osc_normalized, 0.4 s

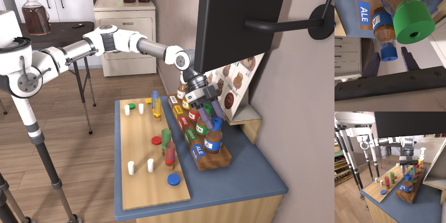R 854 -48 161, 42 -52 -74, 78 63 0, 50. Base. Camera 674 -653 606, 3 83 -56, 100 -3 1

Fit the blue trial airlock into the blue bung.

[-0.003, 0.001, 0.041, 0.000, 0.000, 0.000, 0.09, 0.000, 0.000, 0.000]
